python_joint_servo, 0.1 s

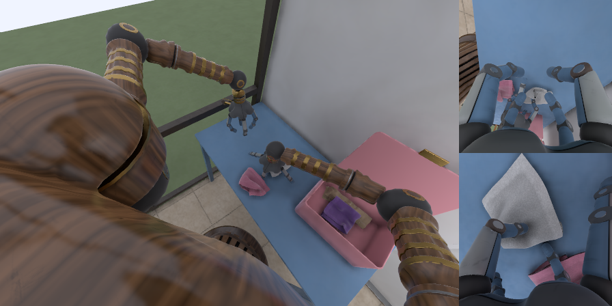R joints 14 61 -107 94 -136 78 95, 587 97 819, 25 -2 -97, -97 7 -25, 49, tips 0 -35 179, 142 0 161, 0 34 179, -146 0 158. L joints 58 93 -119 99 100 -56 -99, 644 337 959, -4 -20 -98, 70 69 -17, 70, tips 0 45 179, 44 0 179, 0 -44 179, -44 0 179. Torso joints 460. Base. Head 35 58. Camera 94 43 1686, 43 30 -85, 57 -82 0
right.servo_j([0.249, 1.065, -1.869, 1.646, -2.373, 1.362, 1.664])
right.gripper.move(0.049)
right.move_thumb(0.000, -0.035, 0.179)
right.move_index(0.142, 0.000, 0.161)
right.move_middle(0.000, 0.034, 0.179)
right.move_ring(-0.146, 0.000, 0.158)
left.servo_j([1.006, 1.624, -2.069, 1.736, 1.749, -0.971, -1.735])
left.gripper.move(0.070)
left.move_thumb(0.000, 0.045, 0.179)
left.move_index(0.044, 0.000, 0.179)
left.move_middle(0.000, -0.044, 0.179)
left.move_ring(-0.044, 0.000, 0.179)
torso.move(0.460)
base.move(0.000, 0.000, 0.000)
head.move(0.612, 1.012)

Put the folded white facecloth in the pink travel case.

right.servo_j([0.247, 1.064, -1.856, 1.634, -2.334, 1.362, 1.640])
right.move_index(0.145, 0.000, 0.158)
right.move_middle(0.000, 0.035, 0.179)
left.move_index(0.045, 0.000, 0.179)
left.move_middle(0.000, -0.045, 0.179)
left.move_ring(-0.045, 0.000, 0.179)
head.move(0.611, 1.012)
